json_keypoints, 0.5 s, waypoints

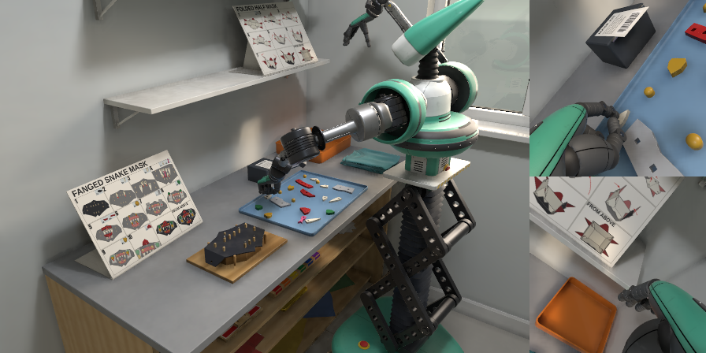R 509 -334 569, 0 0 -100, 99 10 0, 96, tips 15 -12 123, 21 106 124, 4 106 125, -13 107 122, -28 104 102. L 478 255 25, 0 -1 -100, -96 28 -1, 0, tips 33 -78 95, 29 -110 121, 5 -40 64, -9 -37 59, -22 -38 55. Base. Camera -637 1414 827, 65 -65 -40, -71 -70 -2
{"right": {"points": [509.1, -333.8, 689.4, 451.2, -339.9, 569.5, 566.6, -328.0, 569.3], "thumb": [15.0, -12.0, 123.1], "index": [21.1, 105.7, 124.2], "middle": [4.0, 106.3, 125.3], "ring": [-12.5, 106.7, 121.6], "little": [-28.2, 104.4, 102.2]}, "left": {"points": [477.9, 257.0, 145.2, 468.8, 258.2, 25.1, 488.0, 252.6, 25.3], "thumb": [32.9, -77.9, 94.6], "index": [28.6, -109.6, 121.2], "middle": [5.3, -40.0, 64.1], "ring": [-9.4, -37.4, 59.1], "little": [-21.7, -37.5, 54.9]}, "base": [0.0, 0.0, 0.000]}

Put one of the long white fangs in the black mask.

{"right": {"points": [508.9, -333.5, 689.6, 451.0, -339.6, 569.7, 566.4, -327.8, 569.5]}, "left": {"points": [474.7, 265.7, 138.0, 465.6, 266.8, 17.9, 484.8, 261.2, 18.1], "thumb": [32.9, -78.0, 95.2], "index": [28.4, -109.8, 121.2], "middle": [5.4, -40.0, 63.4], "ring": [-9.4, -37.5, 59.0], "little": [-22.2, -37.6, 55.5]}, "base": [0.2, 0.3, 0.000]}
